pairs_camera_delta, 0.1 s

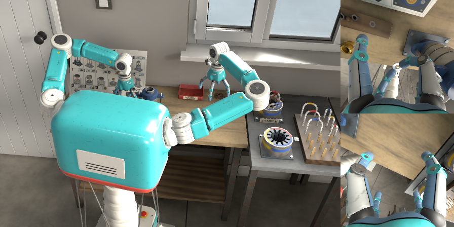R 207 -110 1699, -2 75 66, 93 26 -27, 123, tips 0 -69 122, 69 0 123, 0 68 123, -67 0 123. L -219 -73 1791, -1 76 65, 63 -50 60, 15, tips 0 15 111, 79 0 121, 0 -13 111, -82 0 119. Camera 1247, 2 -76 -65

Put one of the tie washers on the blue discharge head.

R: position x=+0 y=+0 z=+0 grip=+1 thumb thumb_x=+0 thumb_y=+0 thumb_z=+0 index index_x=-1 index_y=+0 index_z=+0 middle middle_x=+0 middle_y=+0 middle_z=+0 ring ring_x=+0 ring_y=+0 ring_z=+0 | L: position x=+45 y=-24 z=-40 rotation rx=-0.3 ry=-0.5 rz=-0.4 grip=-14 thumb thumb_x=+0 thumb_y=-7 thumb_z=-4 index index_x=-1 index_y=+0 index_z=+1 middle middle_x=+0 middle_y=+10 middle_z=-7 ring ring_x=+3 ring_y=+0 ring_z=+1
